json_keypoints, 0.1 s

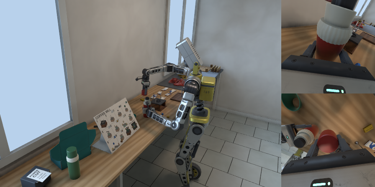R 517 -88 214, 5 3 -100, 59 -81 1, 57. L 463 -6 87, 43 -88 -21, -90 -44 0, 68. Base. Camera -76 1794 1010, 30 -88 -38, -95 -32 1
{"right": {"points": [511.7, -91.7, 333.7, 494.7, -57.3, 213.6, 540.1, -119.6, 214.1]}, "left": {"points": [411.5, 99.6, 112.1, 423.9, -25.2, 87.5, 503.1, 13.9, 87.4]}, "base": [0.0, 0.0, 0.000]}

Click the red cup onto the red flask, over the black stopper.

{"right": {"points": [493.3, -63.3, 363.7, 477.1, -36.9, 243.9, 518.1, -82.2, 243.9]}, "left": {"points": [411.1, 99.7, 111.2, 428.2, -22.8, 86.2, 498.0, 11.7, 86.4]}, "base": [-0.1, 0.0, 0.000]}
